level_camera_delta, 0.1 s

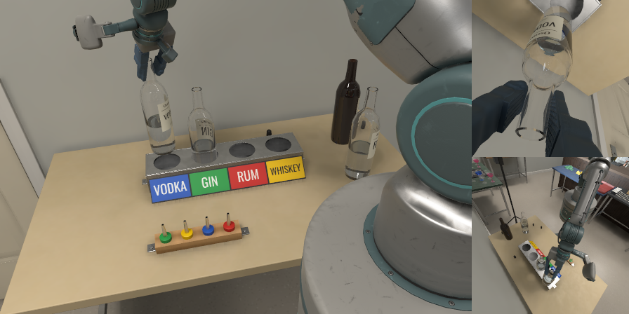R -253 388 887, -32 86 40, -81 -2 -59, 27. Base. Camera 717, -3 60 80, 100 5 0

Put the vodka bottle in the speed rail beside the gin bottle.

R509502469499498499473 B500500500
